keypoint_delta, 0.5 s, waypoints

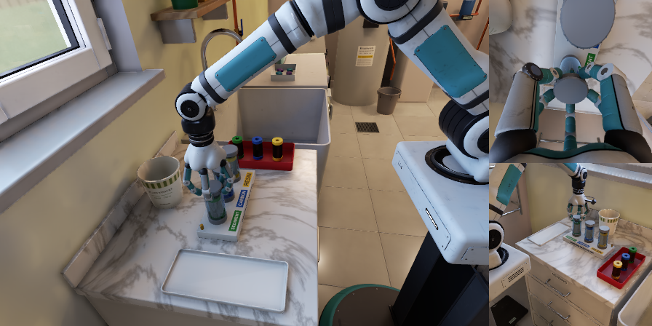R -129 494 576, 1 100 0, 57 0 -82, 55, tips 0 -35 147, 34 -11 147, 22 30 147, -21 28 147, -33 -10 147. Base. Camera 650, -5 59 81, 100 8 0

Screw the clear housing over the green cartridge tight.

R500501500566499489435500511t500536479i457514470m473463470r526464471l545513470 B500500500
